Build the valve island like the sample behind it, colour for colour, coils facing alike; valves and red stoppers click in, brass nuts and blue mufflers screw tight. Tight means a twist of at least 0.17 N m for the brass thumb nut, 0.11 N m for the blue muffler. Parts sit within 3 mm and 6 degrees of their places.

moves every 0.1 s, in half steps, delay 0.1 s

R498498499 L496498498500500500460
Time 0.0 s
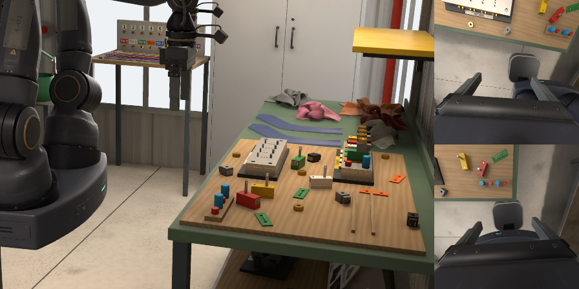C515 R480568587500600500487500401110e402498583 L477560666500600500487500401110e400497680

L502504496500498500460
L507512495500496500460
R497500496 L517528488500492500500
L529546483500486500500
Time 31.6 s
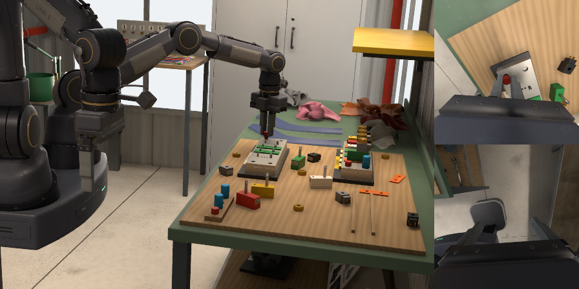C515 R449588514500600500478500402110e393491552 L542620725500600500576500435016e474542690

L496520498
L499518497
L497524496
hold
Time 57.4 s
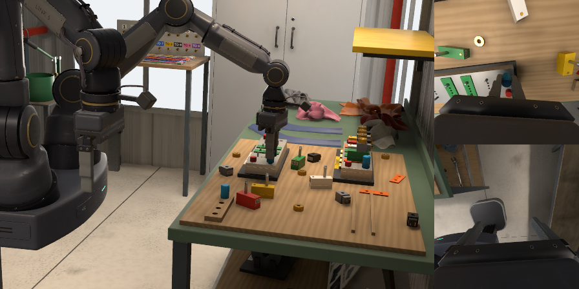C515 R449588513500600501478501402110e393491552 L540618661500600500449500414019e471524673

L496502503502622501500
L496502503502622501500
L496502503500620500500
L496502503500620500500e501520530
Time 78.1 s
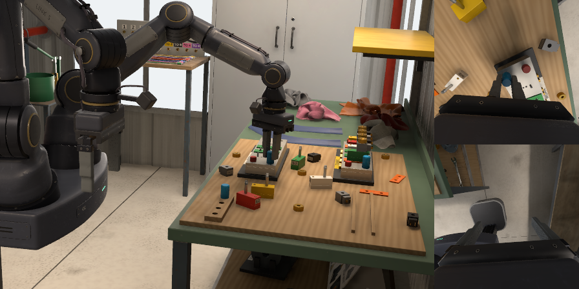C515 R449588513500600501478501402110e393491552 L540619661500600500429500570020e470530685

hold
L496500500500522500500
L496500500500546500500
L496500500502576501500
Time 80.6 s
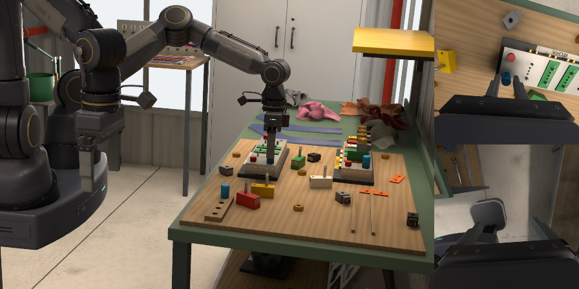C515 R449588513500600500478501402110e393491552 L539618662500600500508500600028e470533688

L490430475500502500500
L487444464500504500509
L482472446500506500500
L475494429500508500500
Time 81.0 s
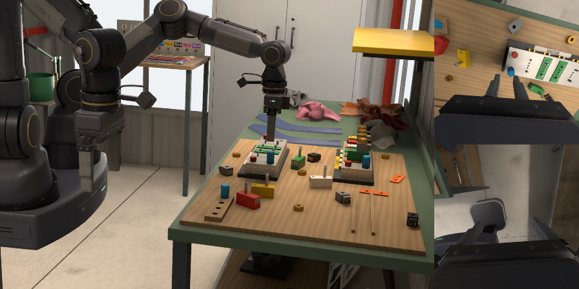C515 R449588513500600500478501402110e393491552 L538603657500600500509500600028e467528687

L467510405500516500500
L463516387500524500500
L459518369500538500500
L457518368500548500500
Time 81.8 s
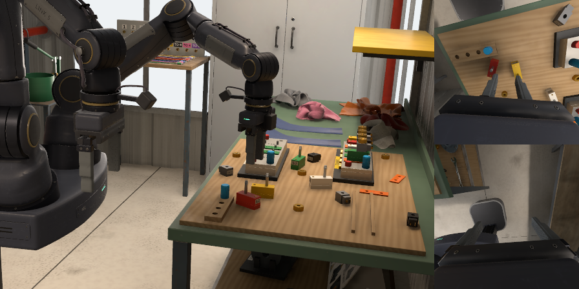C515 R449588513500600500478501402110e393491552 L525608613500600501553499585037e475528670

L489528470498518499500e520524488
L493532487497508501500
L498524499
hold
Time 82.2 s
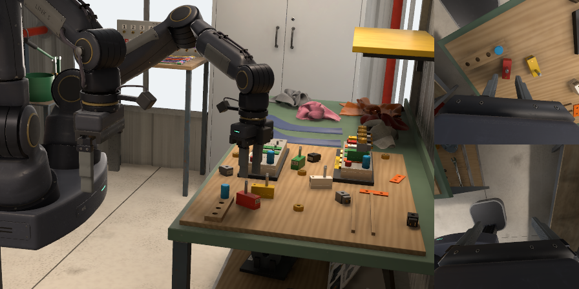C515 R449588513500600501478501402110e393491552 L522614605500600500566500575037e479532666

L500502500
L497500501
hold
hold
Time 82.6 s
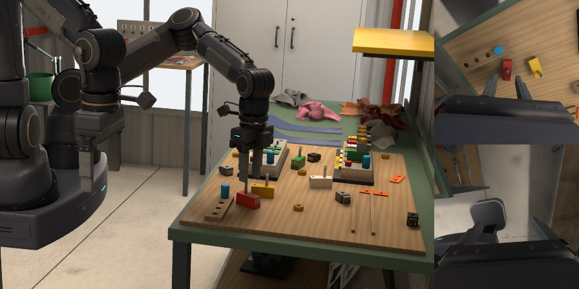C515 R449588513500600501478501402110e393491552 L522616605500600500566500575037e479533666

L499504502
L498514504
L496532503
L497544501
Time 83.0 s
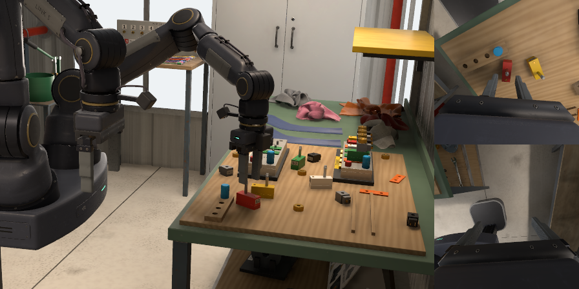C515 R449588513500600501478501402110e393491552 L522618605500600500566500575037e479533666

L497552501
L499548502
L499534502
L498518499
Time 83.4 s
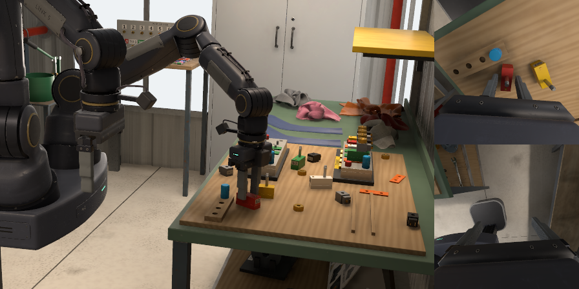C515 R449588513500600501478501402110e393491552 L522628605500600500566500575037e482538666

L497506501
hold
hold
L498498499501500498462
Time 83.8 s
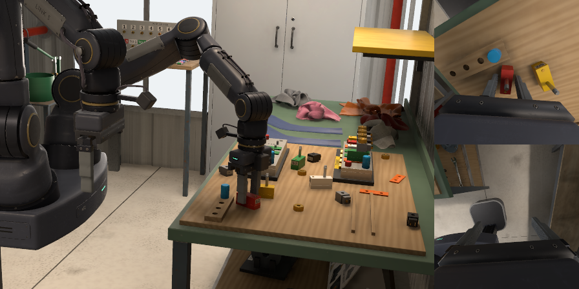C515 R449588513500600501478501402110e393491552 L522630605500600500566500575037e483539665

hold
L498498499500500500500
hold
hold
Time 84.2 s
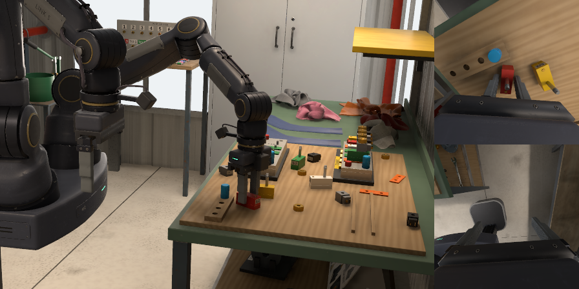C515 R449588513500600501478501402110e393491552 L522630605500600500566500575033e482539665

hold
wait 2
L497488501
L499474502
L499448506500494500500
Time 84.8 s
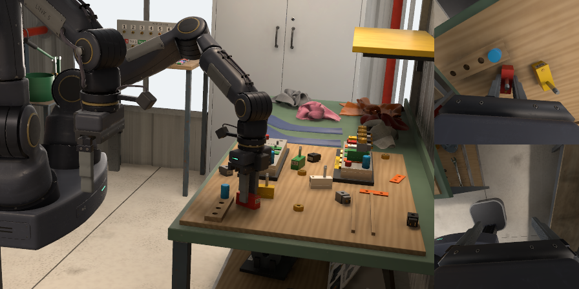C515 R449588513500600501478501402110e393491552 L522629605500600500566500575023e482539665

L500430513500486500500
L504424527500470500500
L508432542500452500500
L512448564500430500500
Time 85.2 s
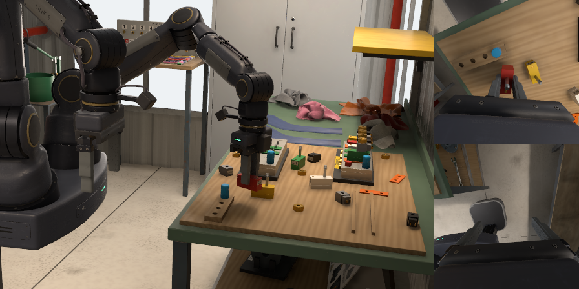C515 R449588513500600501478501402110e393491552 L522618607500600500561500579023e478532667

L517464582500412500500
L519476595500396500500
L519480599500390500500
L520482602502386501500e471482530
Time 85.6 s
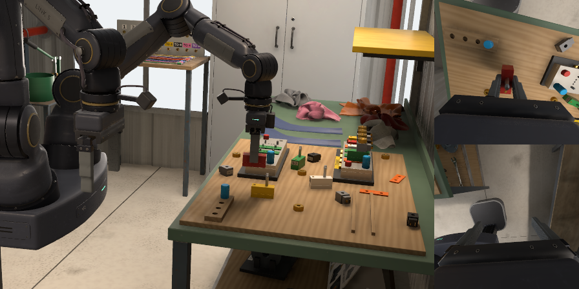C515 R449588513500600501478501402110e393491552 L526608624500600500500500600023e471524674

L520480602502386501500
L521482600500388500500
L520480602501386498500
L520480602501386498500
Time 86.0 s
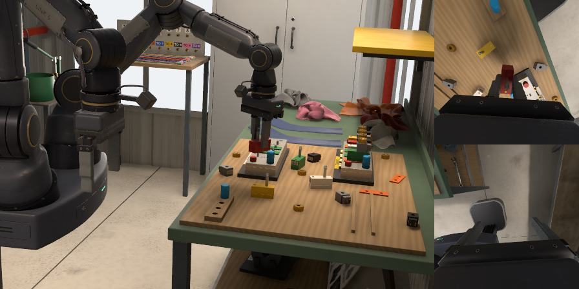C515 R449588513500600501478501402110e393491552 L531605646500600500427500568023e465520679

L520480602500386500500
L522480603500384500500
L520480602502386501500
L520480602502386501500
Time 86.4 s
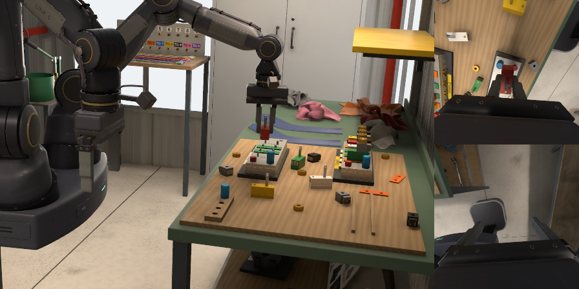C515 R449588513500600501478501402110e393491552 L535601664500600500400500502023e462519682

L519482599500388500500
L518488592501396498500
L515498581501408498500
L510518564500426500500
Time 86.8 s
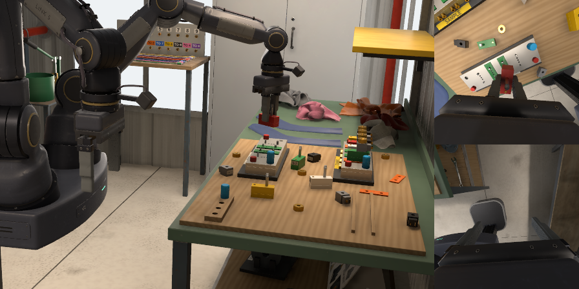C515 R449588513500600500478501402110e393491552 L540598688500600500437500423023e463521683

L509540549500444500500
L504560531500464500500
L503566517501480498500
L499554506
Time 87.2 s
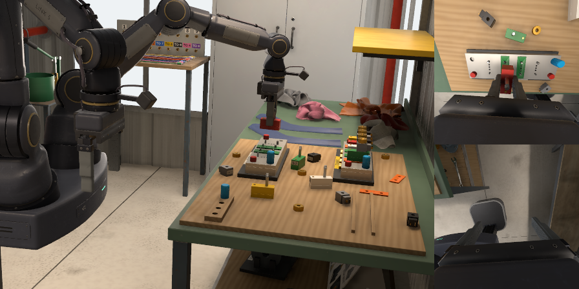C515 R449588514500600500478501402110e393491552 L542604698500600500472500404023e467527685

L497536501500498500500
L496514498
hold
hold
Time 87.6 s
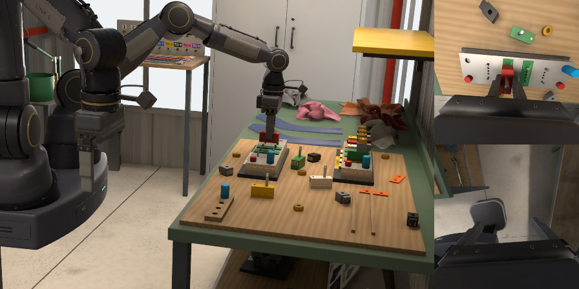C515 R449588514500600500478500402110e393491552 L542614700500600500478500402023e469530686

hold
hold
hold
L499496497
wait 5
L498498499
hold
hold
L498500499
L498504499
L498510499502498501500e504510506
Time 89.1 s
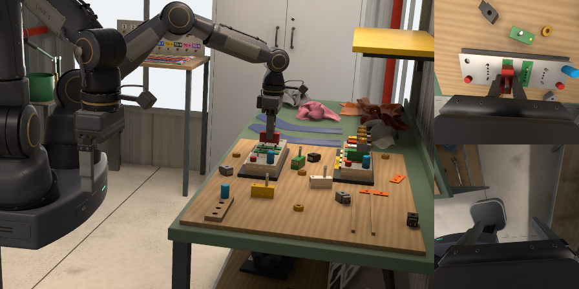C515 R449588514500600500478500402110e393491552 L542614700500600500478500403023e469530686

L498512499e504512506
L498514499500500500500e504510504
L498516499e504508500
L498520499
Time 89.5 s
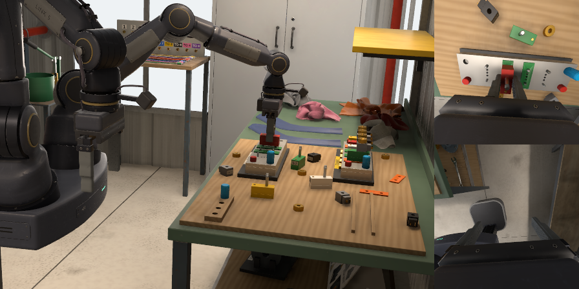C515 R449588513500600500478501402110e393491552 L542616700500600500478500402023e469532687

L498526499
L498530499
L497534501
L497530501
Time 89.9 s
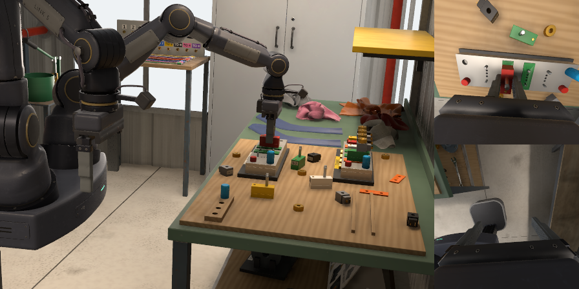C515 R449588513500600501478501402110e393491552 L542617700500600501478501402023e470532687

hold
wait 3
L498516499
L498506499
L498498499
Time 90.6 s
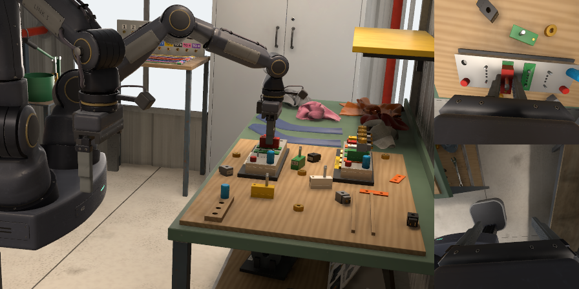C515 R449588513500600501478501402110e393491552 L542618700500600501478501402023e470532687

L498494499
hold
hold
L498494499500500500510
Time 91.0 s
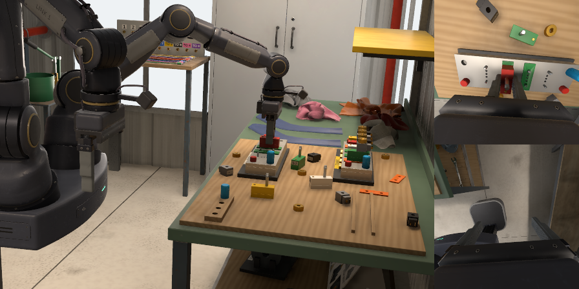C515 R450588514500600500478500402110e393491552 L542618700500600500478500402023e470532687

L498494499500500500509
hold
hold
hold
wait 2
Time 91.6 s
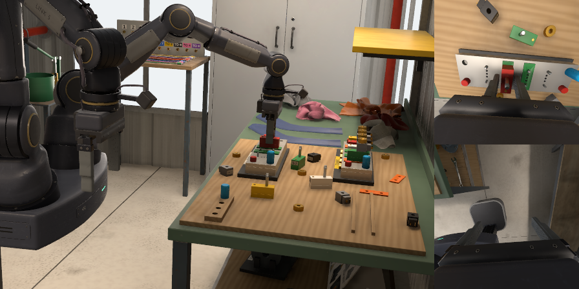C515 R449588513500600500478500402110e393491552 L542617700500600500478500402032e470532687

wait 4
L496500500
hold
hold
hold
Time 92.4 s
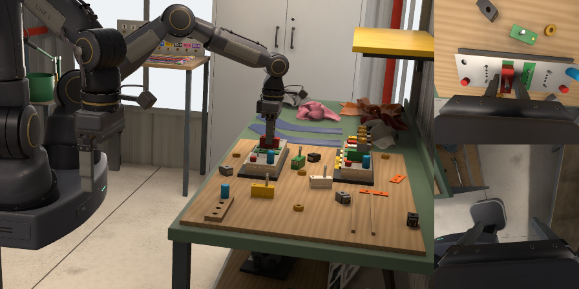C515 R449588514500600500478500402110e393491552 L542618700500600500478500402032e470532687

L498488499
L498474499
L497452496500498500500
L496436496500492500500
L489430490500480500500
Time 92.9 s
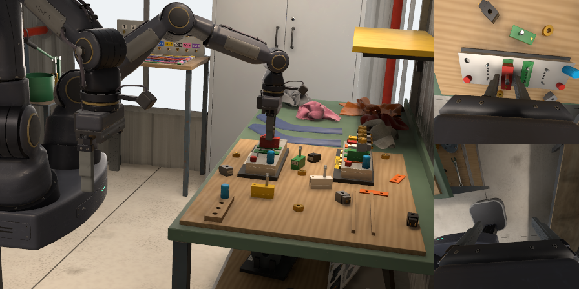C515 R449588514500600500478500402110e393491552 L542613700500600500479500402032e469530686

L482438482500466500506
L472462470500450500500
L465486462500434500500
L458508454500414500500
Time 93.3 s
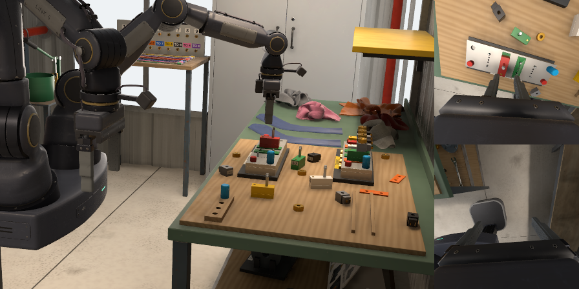C515 R449588513500600500478500402110e393491552 L539601696500600500502500400032e464523684

L453522447500400500500
L448530444500392500500
L448530444500392500500
L446532443500390500500
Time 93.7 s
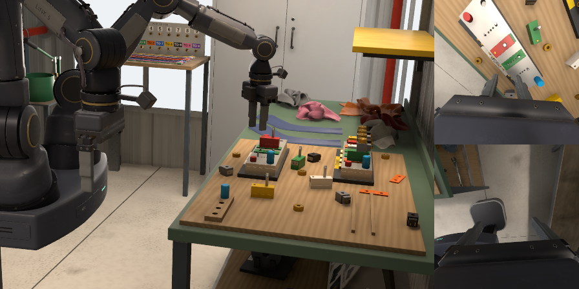C515 R449588513500600500478500402110e393491552 L530605686500600500564500423038e459514678

L448532444500390500500
L446532443500388500500
L449532445500392500500
L454528450500404500500e491486469
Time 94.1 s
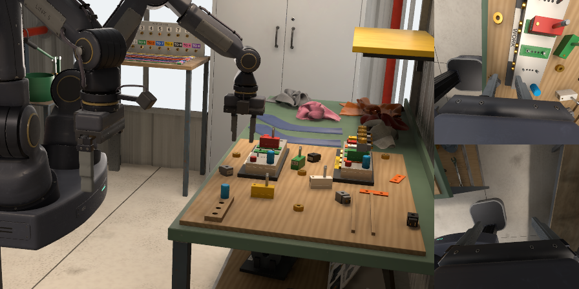C515 R449588513500600500478500402110e393491552 L519612674500600500600500492038e455508670

L461524458500416500500
L467526468500434500500
L478530478500454500500
L487534487500474500500
